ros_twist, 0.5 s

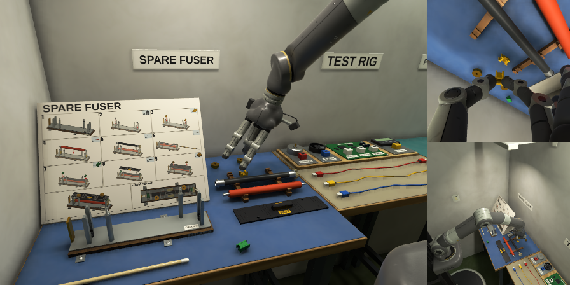R 732 43 100, 22 20 -95, -69 72 -1, 8, tips 0 -16 176, 30 110 169, 0 15 178, -30 113 167. Camera 30 351 440, 89 -23 -39, -24 -97 3

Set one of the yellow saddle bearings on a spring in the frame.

twist: {linear: {x: -0.174, y: 0.171, z: 0.067}, angular: {x: 0.01, y: 0.00, z: -0.37}}
gripper: {position: 0.000}
thumb: {thumb_x: 0.000, thumb_y: 0.000, thumb_z: 0.000}
index: {index_x: 0.000, index_y: -0.010, index_z: 0.005}
middle: {middle_x: 0.000, middle_y: -0.001, middle_z: -0.002}
ring: {ring_x: 0.000, ring_y: -0.010, ring_z: 0.006}
